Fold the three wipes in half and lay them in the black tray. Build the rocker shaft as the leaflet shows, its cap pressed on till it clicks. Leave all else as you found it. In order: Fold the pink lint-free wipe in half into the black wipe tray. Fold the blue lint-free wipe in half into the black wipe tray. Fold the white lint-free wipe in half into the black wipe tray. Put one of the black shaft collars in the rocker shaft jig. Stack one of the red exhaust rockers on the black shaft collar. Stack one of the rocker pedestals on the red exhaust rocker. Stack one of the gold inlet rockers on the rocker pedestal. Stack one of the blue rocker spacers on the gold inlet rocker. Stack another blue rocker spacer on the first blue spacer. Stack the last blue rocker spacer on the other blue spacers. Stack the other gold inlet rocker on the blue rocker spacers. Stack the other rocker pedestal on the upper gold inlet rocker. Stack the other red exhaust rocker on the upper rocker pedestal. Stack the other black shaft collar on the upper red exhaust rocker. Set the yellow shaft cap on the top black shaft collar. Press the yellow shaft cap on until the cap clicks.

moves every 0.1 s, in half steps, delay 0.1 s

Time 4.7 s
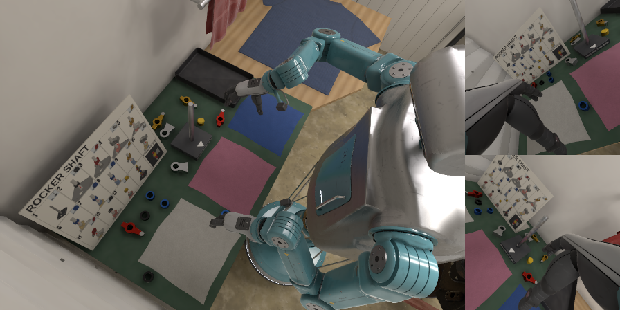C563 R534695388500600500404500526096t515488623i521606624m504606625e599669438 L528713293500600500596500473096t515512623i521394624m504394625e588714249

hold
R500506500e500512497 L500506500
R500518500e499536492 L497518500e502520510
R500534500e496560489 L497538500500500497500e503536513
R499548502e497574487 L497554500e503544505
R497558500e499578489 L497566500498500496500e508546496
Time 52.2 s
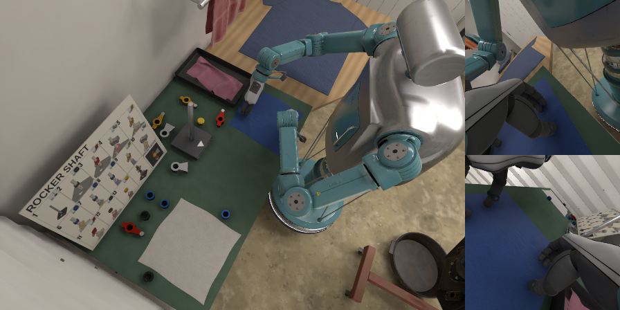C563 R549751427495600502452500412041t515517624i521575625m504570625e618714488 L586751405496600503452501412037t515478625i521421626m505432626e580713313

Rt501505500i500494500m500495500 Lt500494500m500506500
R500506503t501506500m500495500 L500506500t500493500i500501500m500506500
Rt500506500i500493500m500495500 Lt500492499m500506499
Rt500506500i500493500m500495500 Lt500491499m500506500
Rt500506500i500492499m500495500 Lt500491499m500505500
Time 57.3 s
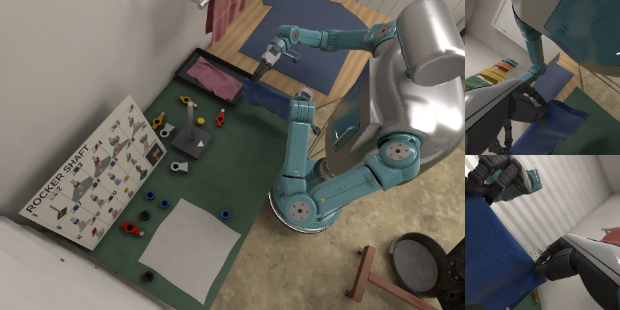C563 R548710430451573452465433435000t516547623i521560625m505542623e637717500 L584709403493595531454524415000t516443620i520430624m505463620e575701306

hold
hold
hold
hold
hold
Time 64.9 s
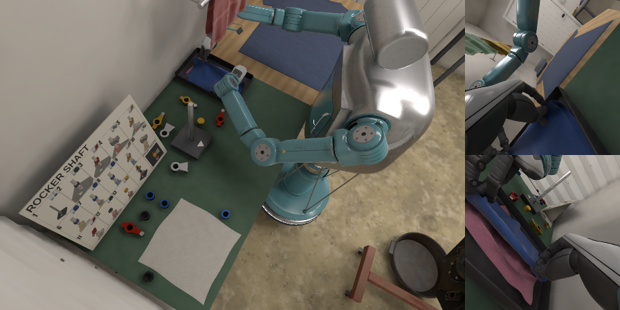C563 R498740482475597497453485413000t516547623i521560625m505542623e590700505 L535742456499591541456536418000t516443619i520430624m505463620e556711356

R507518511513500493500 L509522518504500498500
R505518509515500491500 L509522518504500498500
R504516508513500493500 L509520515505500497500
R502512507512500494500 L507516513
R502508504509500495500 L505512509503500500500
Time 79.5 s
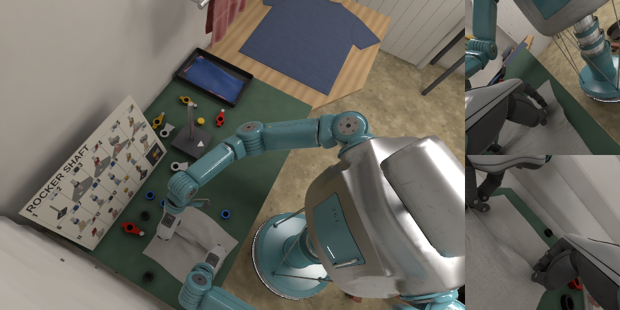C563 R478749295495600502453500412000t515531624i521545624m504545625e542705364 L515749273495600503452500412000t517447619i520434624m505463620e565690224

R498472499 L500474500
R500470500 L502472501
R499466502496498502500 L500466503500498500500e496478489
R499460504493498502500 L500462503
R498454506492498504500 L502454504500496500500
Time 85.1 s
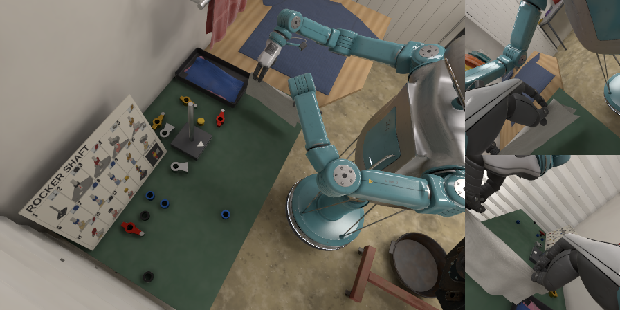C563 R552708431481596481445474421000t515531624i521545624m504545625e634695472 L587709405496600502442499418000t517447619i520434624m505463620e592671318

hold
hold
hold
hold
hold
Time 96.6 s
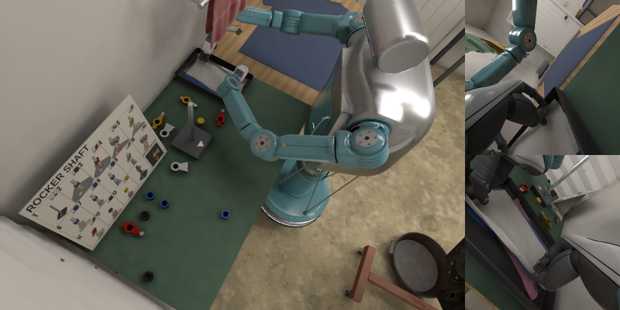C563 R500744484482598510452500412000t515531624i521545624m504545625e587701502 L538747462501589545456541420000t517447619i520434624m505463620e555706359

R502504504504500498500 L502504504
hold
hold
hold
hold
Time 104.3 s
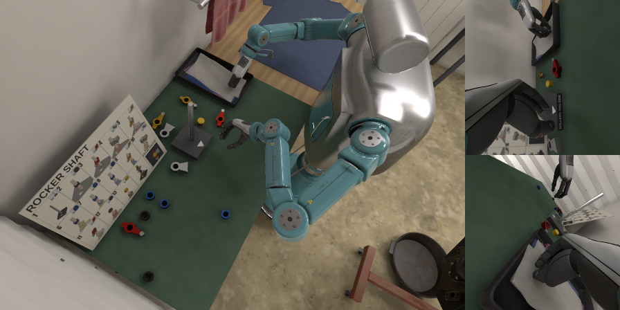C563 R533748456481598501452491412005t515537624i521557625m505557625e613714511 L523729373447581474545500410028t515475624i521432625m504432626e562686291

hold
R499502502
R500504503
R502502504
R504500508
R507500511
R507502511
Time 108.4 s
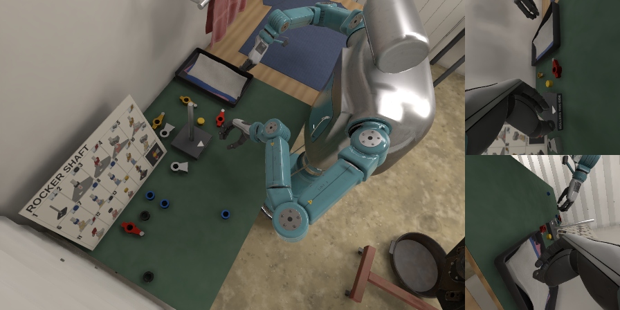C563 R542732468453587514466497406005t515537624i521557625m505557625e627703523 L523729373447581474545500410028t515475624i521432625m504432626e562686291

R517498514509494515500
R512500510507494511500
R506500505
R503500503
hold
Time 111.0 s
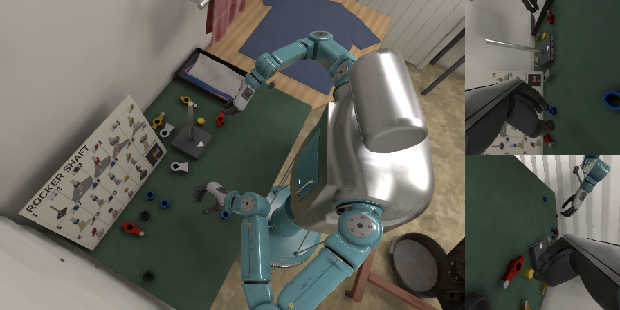C563 R523731411443581516473500404005t515537624i521557625m505557625e611698470 L504729313448581473547500412028t515475624i521432625m504432626e544686232

hold
hold
Lt500501501i500497501m500501499
Lt500510502i499488502m501511492
Lt500523502i497477502m501522475
Lt500531499i495469498m502521461
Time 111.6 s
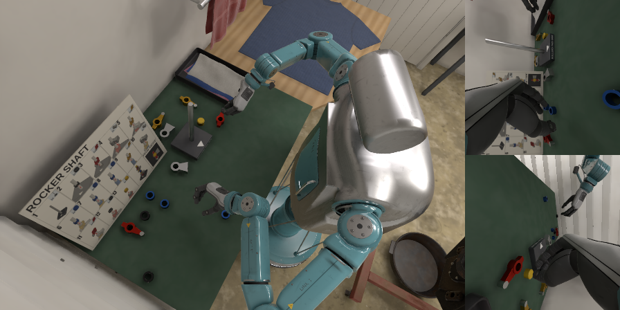C563 R523732411443581516473500404005t515537624i521557625m505557625e611698470 L503729313448581473547500412034t515481626i520424627m505440620e544686232

Lt501527496i496476496m501511465
Lm501503479
Lt500507498i499495498m501500489
hold
Lm500500497
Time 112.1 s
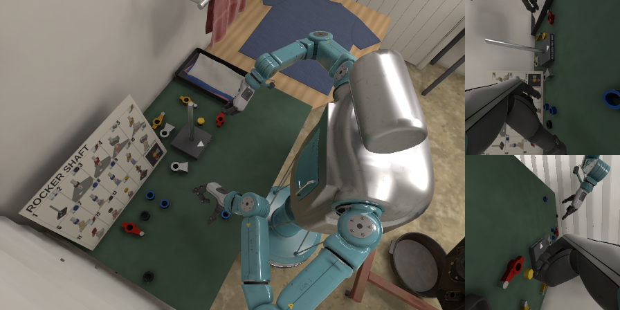C563 R523732411443581516473500404005t515537624i521557625m505557625e611698470 L503729313448581473547500412071t515512623i515395624m506456577e544686232

hold
Lm500500499
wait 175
Lt502490502i505505502m499505501
Lt503481503i506513504m499501506
Lt503481502i505514503m499497509
Lt503483500i502510502m500496510
Lt502489499i500506500m500495509
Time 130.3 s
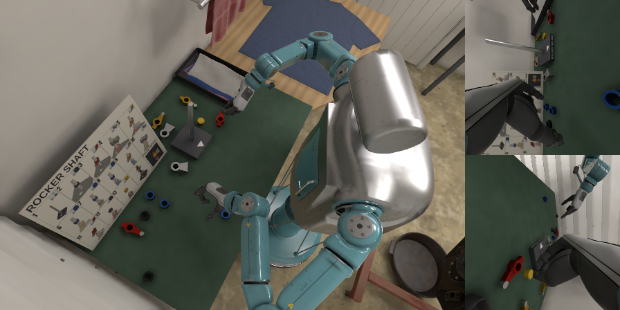C563 R523732411443581516473500404005t515537624i521557625m505557625e611698470 L503729313448581473547500412050t517496626i521406627m505458580e544686232

Li500505500m500494509
Li500505500m499494509
Li500505500m499493509
Li500504499m499492509
Li500503499m500491508
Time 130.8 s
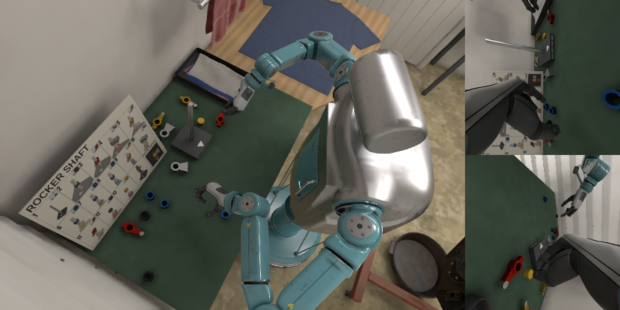C563 R523732411443581516473500404005t515537624i521557625m505557625e611698470 L503729313448581473547500412039t519485625i521415627m505449595e544686232

Li500503499m500490508
Li500503499m500489507
Lm500489506
L491500498m500491505
L473502496m500494505
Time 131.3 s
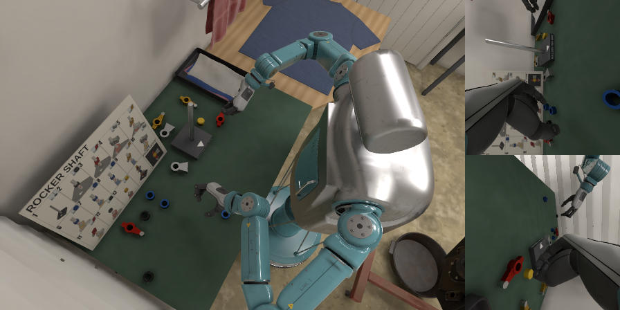C563 R523732411443581516473500404005t515537624i521557625m505557625e611698470 L503729313448581473547500412044t519485625i521421625m505433608e544686232

L451504491m500496504
L435508488m500497504
L428508488500502500500m500497504
L428510488m500497504
L432512489m500496504
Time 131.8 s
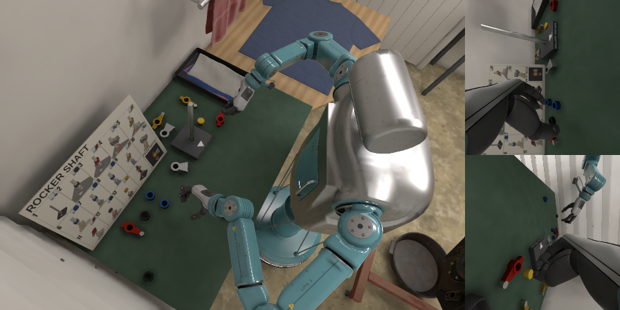C563 R523732411443581516473500404005t515537624i521557625m505557625e611698470 L490731311448581473546500411047t519485625i521421625m505424616e544685232

L435512491m500496503
L439512492500502500500m500496503
L443514495m500496503e486496514
L447516496m500496503e485496516
L450516498m500496503
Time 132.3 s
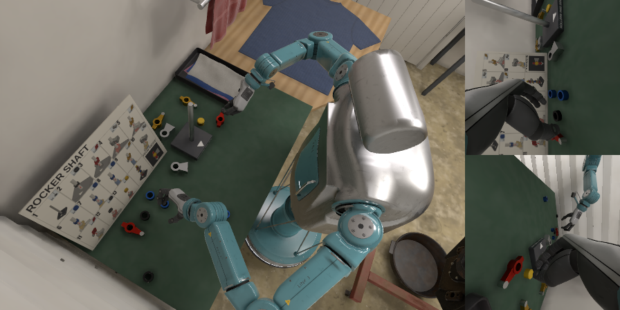C563 R523732411443581516473500404005t515537624i521557625m505557625e611698470 L474734308448581473545500411051t519485625i521421625m504418621e541684235

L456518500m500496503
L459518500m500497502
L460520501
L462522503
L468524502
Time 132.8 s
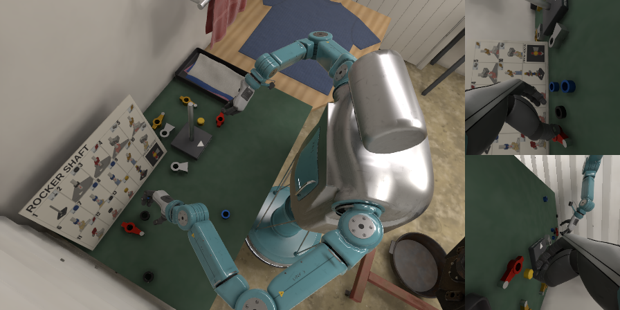C563 R523731411443581516473500404005t515537624i521557625m505557625e611698470 L462739308448581473545500411054t519485625i521421625m504412625e537685241

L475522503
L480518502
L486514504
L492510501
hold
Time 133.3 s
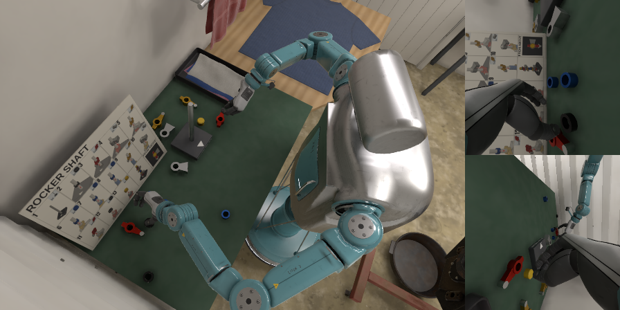C563 R523731411443581516473500404005t515537624i521557625m505557625e611698470 L455744309448581473545500411054t519485625i521421625m504412625e534688246

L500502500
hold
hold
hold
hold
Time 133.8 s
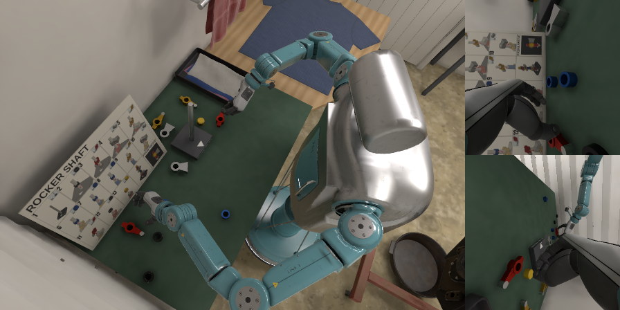C563 R523732411443581516473500404005t515537624i521557625m505557625e611698470 L455745309448581473545500411054t519485625i521421625m504412625e534688246

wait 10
L510500488
L520500472
L528500459
L532500454
L534500455
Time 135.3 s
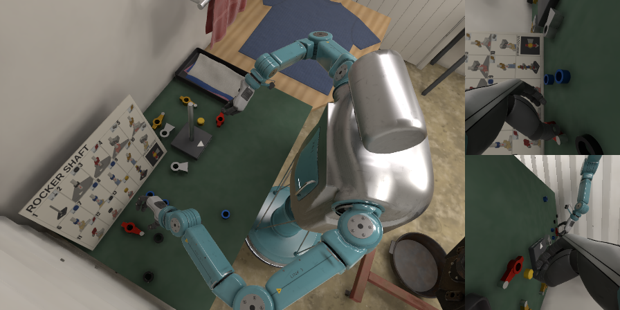C563 R523731411443581515473500404005t515537624i521557625m505557625e611698470 L458744304448581473545500411054t519485625i521421625m504412625e538688241

L531500458
L526500465
L522500469
L519506474
L515510479
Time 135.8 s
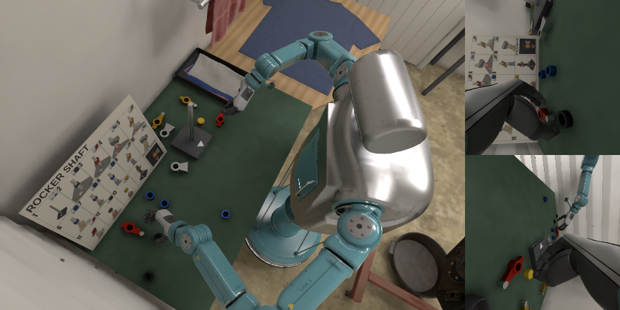C563 R523732411443581515473500404005t515537624i521557625m505557625e611698470 L466744294448581473545500411054t519485625i521421625m504412625e545686231

L509516486500502500500
L505520491
L503520497
L500516500
L499512502
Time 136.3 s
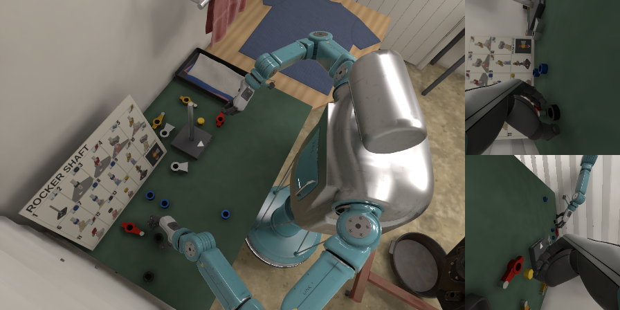C563 R523732411443581516473500404005t515537624i521557625m505557625e611698470 L468748290448581474544500410054t519485625i521421625m504412625e548687229

L500508500
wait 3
L500502500
hold
L500502500
hold
hold
Lt501491500
Lt500493501i500505500
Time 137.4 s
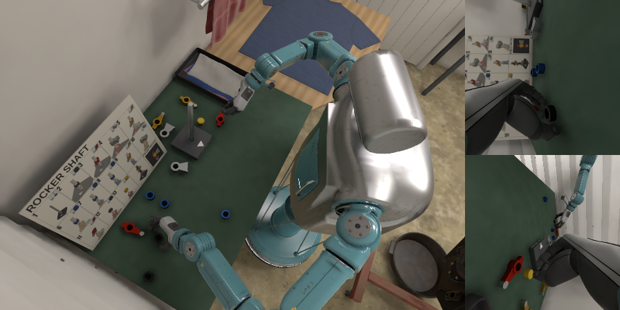C563 R523731411443581516473500404005t515537624i521557625m505557625e611698470 L468750291447581474544500410054t519485625i521421625m504412625e548688229

Lt500493501i501503501
Lt499493500
Lt499491499
Lt500491499
Lt501491499
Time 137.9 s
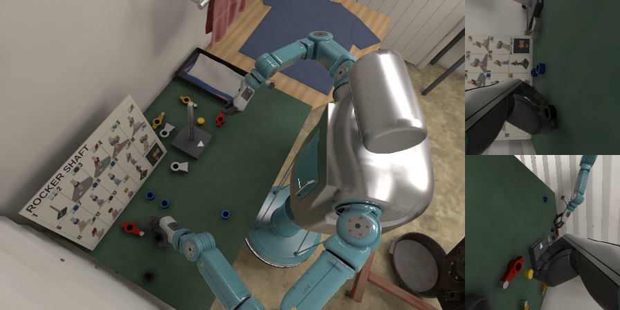C563 R523731411443581516473500404005t515537624i521557625m505557625e611698470 L468750291447581474544500410042t519474625i521423626m504412625e548688229

Lt501492499
Lt501492499
Lt499491499
Lt499491498
Lt500489497
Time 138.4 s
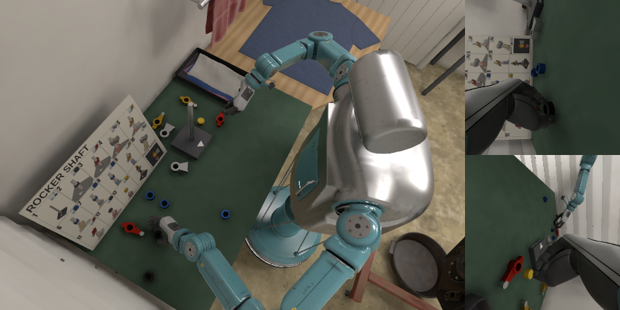C563 R523731411443581516473500404005t515537624i521557625m505557625e611698470 L468750291447581474544500410033t519465625i521422626m504412625e548688229

Lt501489497
Lt501489497
Lt501489497
hold
hold
hold
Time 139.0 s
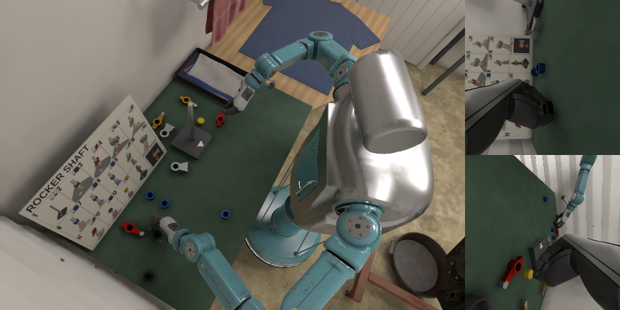C563 R523731411443581516473500404005t515537624i521557625m505557625e611698470 L468750290447581474544500410030t518461624i522420626m504412625e548688229

Lt501492498
hold
L499500502
L500494500
L500488500
L500480500t497503500e498484496
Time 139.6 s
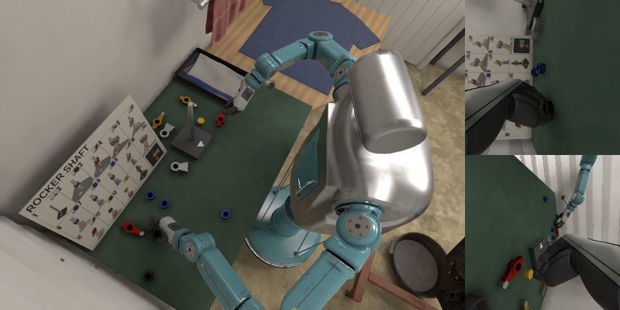C563 R523732411443581516473500404005t515537624i521557625m505557625e611698470 L468750290448581474544500410030t519460625i522418627m504412625e548688229

L500474500t496505500
L502468504500502500500t495505500
L504462514500504500500
L505452525500504500500t498497499
L508442535500504500500t500492498
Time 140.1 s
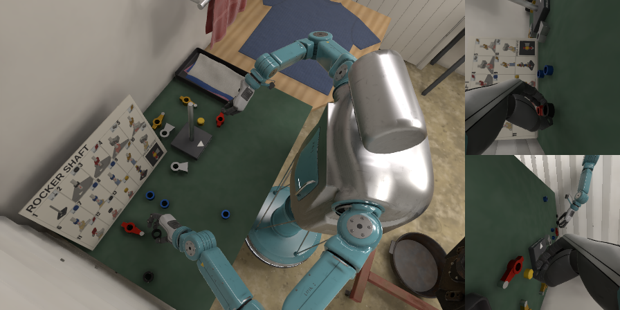C563 R523731411443581516473500404005t515537624i521557625m505557625e611698470 L469743292447581475543500410034t514466625i522423626m504412625e548684228

L511436547500506500500t503493498
L514432555500506500500t504496499
L516428562500506500500t503499500
L517426568500506500500
L517428571500506500500e465470533
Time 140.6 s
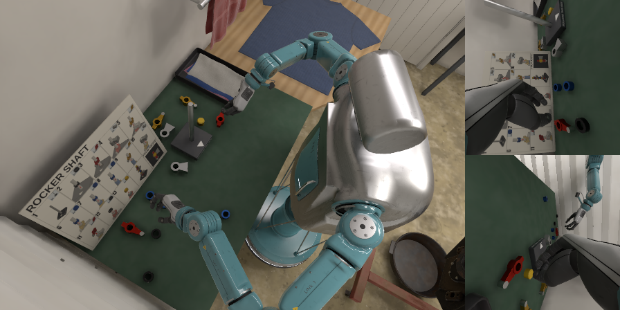C563 R523732411443581516473500404005t515537624i521557625m505557625e611698470 L472726304446581477539500408026t516459623i522424626m504412625e543679231

L519430572500506500500
L517434571500506500500
L517440568500506500500
L515446567500506500500
L517448568500506500500
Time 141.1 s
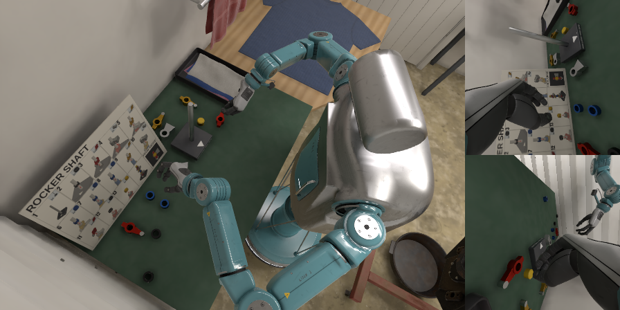C563 R523732411443581516473500404005t515537624i521557625m505557625e611698470 L476708323445581480534500406026t517459623i522424626m504412625e534672242

L517448571500506500500
L518448574501506498500
L518450576500508500500
L518450576500508500500e478464565
L518454576500506500500
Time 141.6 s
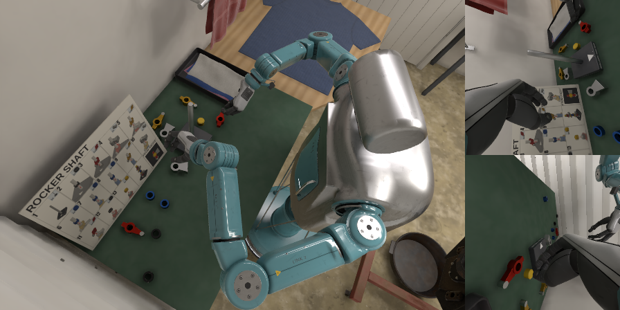C563 R523732411443581516473500404005t515537624i521557625m505557625e611698470 L481694342444581483528500404026t517459623i522424626m504412625e526666257

L518460576500506500500
L518468574502508501500
L516474569502508501500
L515484564500506500500
L515492558500504500500
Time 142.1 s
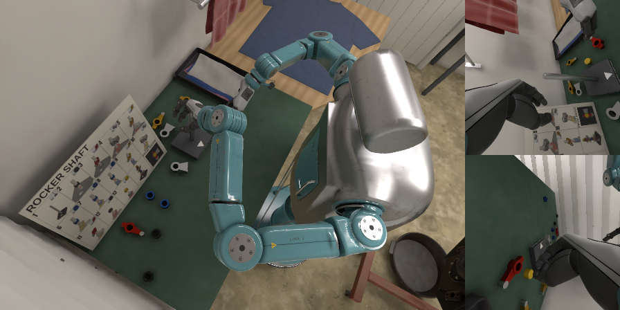C563 R523732411443581516473500404005t515537624i521557625m505557625e611698470 L485684361443581487522500402026t517459623i522424626m504412625e522659274

L514498555
L512500551
L511500547
L508500540
L508500532
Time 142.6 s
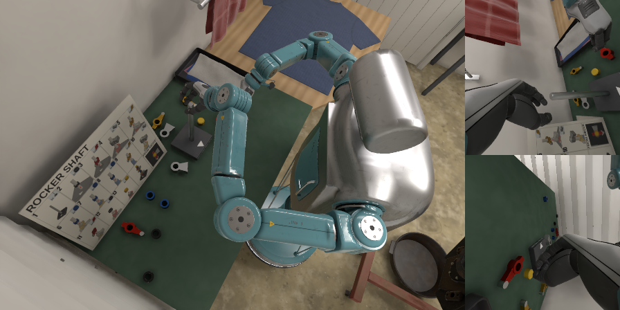C563 R523732411443581516473500404005t515537624i521557625m505557625e611698470 L489683376443581488520500402026t517459623i522424626m504412625e522658287

L505500522e503490518
L504500514e502490510
L502500507e501498506
hold
hold
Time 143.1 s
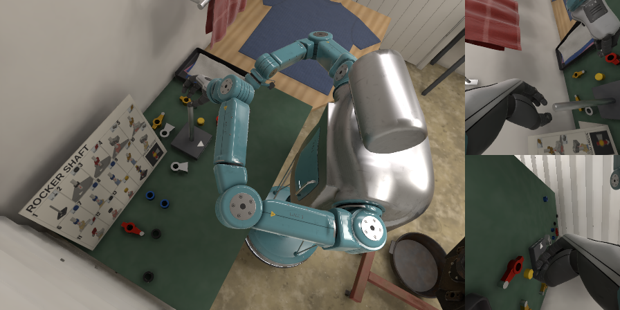C563 R523732411443581516473500404005t515537624i521557625m505557625e611698470 L490683381443581488520500402026t517459623i522424626m504412625e523656293

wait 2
Lt500502501i501499501
Lt500511503i500493501m500497500
Lt499529504i500482501m500491501
Lt499543500i499479498m500486500
Lt499541496i499480496m500486499
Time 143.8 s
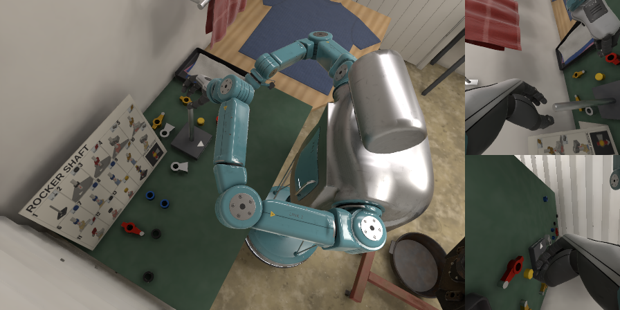C563 R523731411443581516473500404005t515537624i521557625m505557625e611698470 L490683381442581488520500402045t516471627i522414628m504408626e523656293

Lm500490499
hold
Lt500504499
hold
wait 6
L497502482501500496500t500490501i500502500m500505500
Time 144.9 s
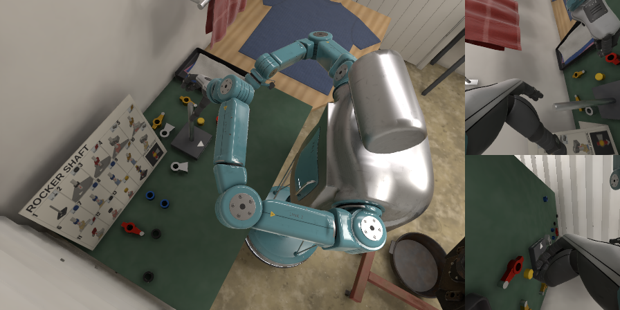C563 R523732411443581516473500404005t515537624i521557625m505557625e611698470 L490683381442581488520500402096t515512623i521399626m504394625e523656293

L495504462502498494500t500484501i500508500m500511500
L491510438503496490500t500485501i500508499m500512500
L490514427503494487500t500487500i500506498m500512500
L486518422501494486500t500487500i500507499m500512500
L482520424503494487500t500493500i500511500m500512500
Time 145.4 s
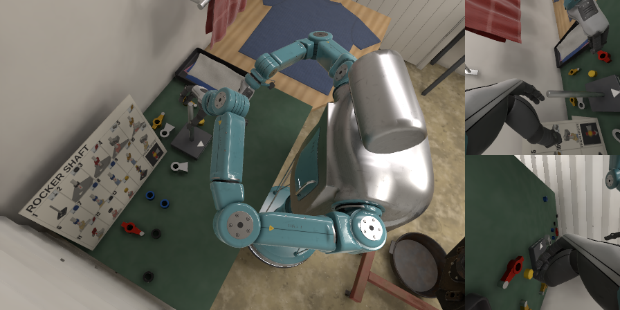C563 R523731411443581515473500404005t515537624i521557625m505557625e611698470 L489685370448585488523500403072t516495624i521409625m504407625e522659282

L479524424504494485500t500495500i500507500m500510500
L478528426504494485500t500496500i500502500m499500500e510518434
L477534427503494487500t499500500i500502500m500501500e513518436
L475540426503494487500t500499500m500502500
L475546426504494488500t500494500i500507500m500505500
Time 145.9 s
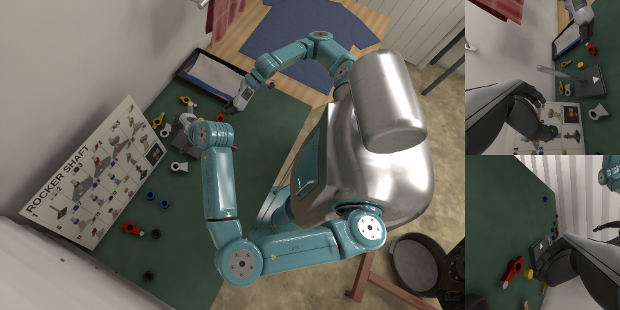C563 R523731411443581515473500404005t515537624i521557625m505557625e611698470 L484692350460591489528501404053t515485624i521417625m504417625e524665264

L474546425504494488500t500501500i500501500m500501500
L475550426503494487500t500494500i500504500m500502500
L474554427503494487500t500502500i500499500m500501500
L475556429504494488500m500501500
L475556429504492488500i500499500
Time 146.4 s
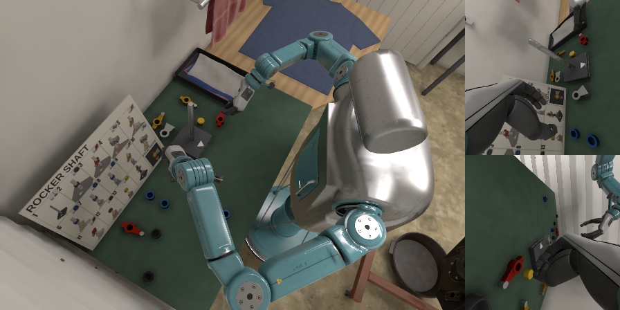C563 R523732411443581515473500404005t515537624i521557625m505557625e611698470 L478705331471595490533501406045t515482624i521422625m504422625e529673249

L477556433504492488500
L476558437504494488500
L478556441503494487500e518514478
L480554442503494487500e514512483
L482550446504494488500e511514486
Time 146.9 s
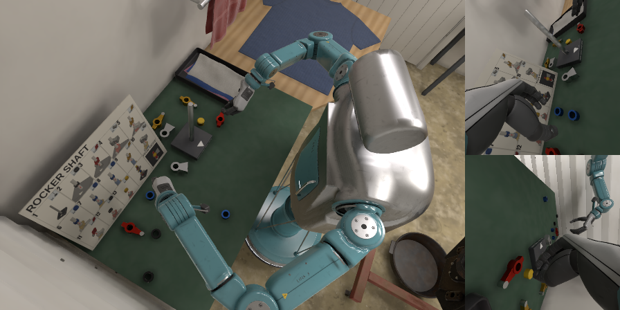C563 R523731411443581516473500404005t515537624i521557625m505557625e611698470 L472720313482598493538500408048t515485624i521421625m504422625e535679241

L483550451504494488500
L484546453503496493500
L484546453502496494500
L486544457502496494500
L489544463502496494500
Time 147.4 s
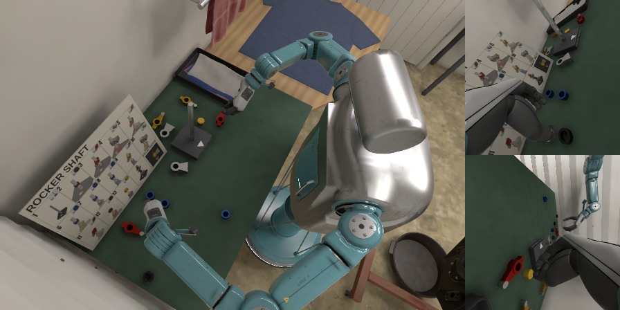C563 R523731411443581515473500404005t515537624i521557625m505557625e611698470 L468733300491600496543500410048t515485624i521421625m504422625e538683238

L492540475503498497500
L494536485503498497500
L498532493
L500530497
L500528500
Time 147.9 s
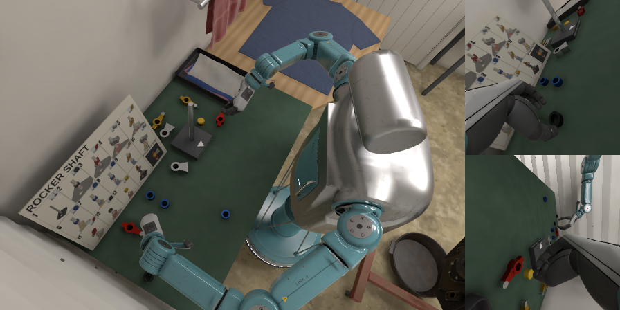C563 R523732411443581516473500404005t515537624i521557625m505557625e611698470 L466743294495600498545500411048t515485624i521421625m504422625e539687239

L499526502
L499522502
L500518500
L501512498
L500508500
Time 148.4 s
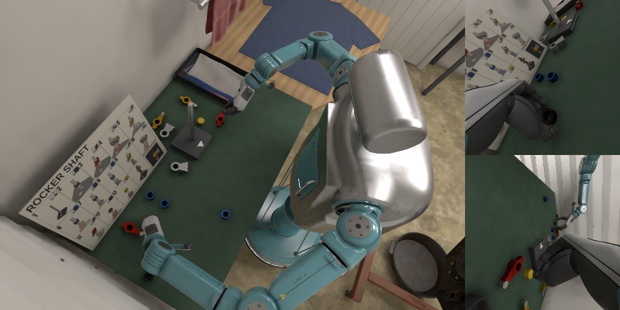C563 R523732411443581516473500404005t515537624i521557625m505557625e611698470 L466750294495600498545500411048t515485624i521421625m504422625e539690240

L500504500
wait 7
Lt500498500i500502500m500502500
Lt500495500i500505500m500505500
Lt500495500i500505500m500505500
Lt500495500i500505500m500505500
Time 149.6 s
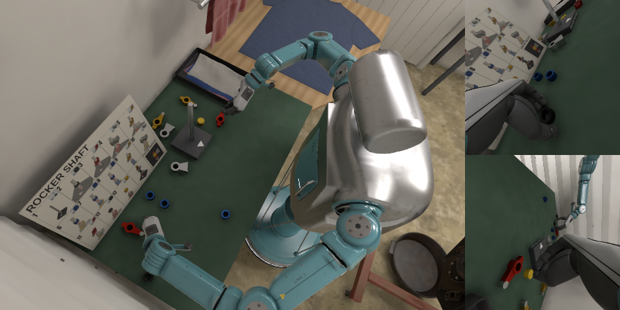C563 R523732411443581516473500404005t515537624i521557625m505557625e611698470 L466751294495600498545500411045t515483624i521423625m504424625e539691240

Lt500496500i500505500m500505500
Lt500496500i500505500m500505500
Lt500496500i500505500m500505500
Lt500496500i500505500m500505500
Lt500495500i500505500m500505500
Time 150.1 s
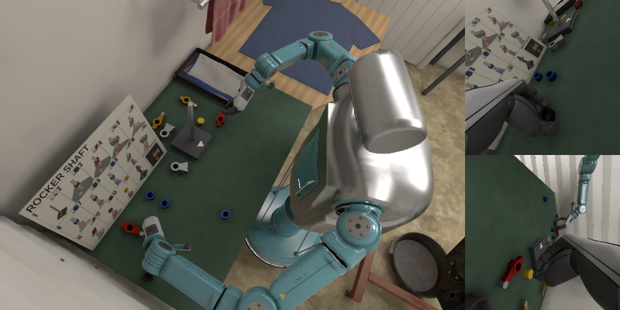C563 R523732411443581516473500404005t515537624i521557625m505557625e611698470 L466751294495600498545500411030t515476625i521432625m504432625e539691240

Lt499500500i501500500m500502500
Lt500494498i500503499m500501499
Lt501487497i500507498m500502499
hold
Li499508498m500504499
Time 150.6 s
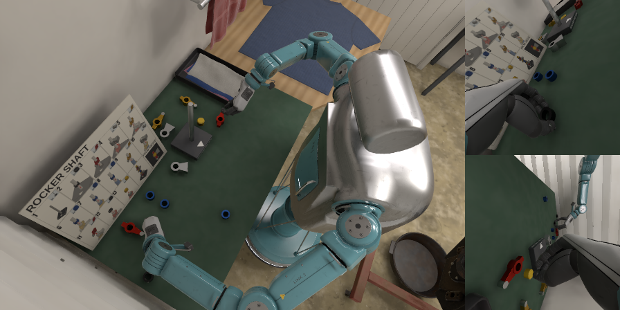C563 R523732411443581516473500404005t515537624i521557625m505557625e611698470 L466751294495600498545500411026t515475624i521433625m504434625e539691240

hold
hold
L500496500
L500490500
L500482500
